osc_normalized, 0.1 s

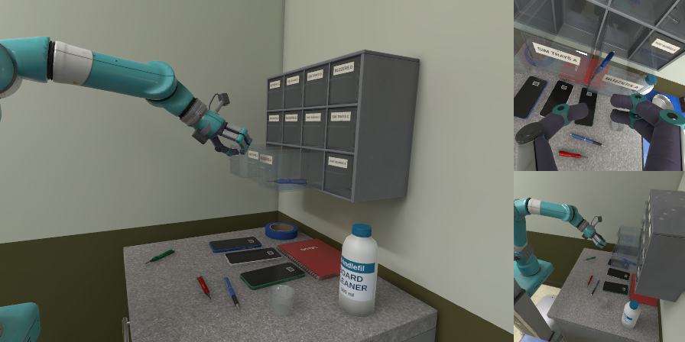R 132 -524 311, 2 -79 -61, -91 -27 32, 22, tips 0 -19 108, 10 18 109, -10 18 109. Camera -521 -312 372, 92 -35 -15, -35 -94 2

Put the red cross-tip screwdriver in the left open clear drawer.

[0.010, 0.068, -0.135, 0.131, 0.111, 0.142, 0.60, 0.000, 0.000, 0.000, 0.000, 0.000, 0.000, 0.000, 0.000, 0.000]
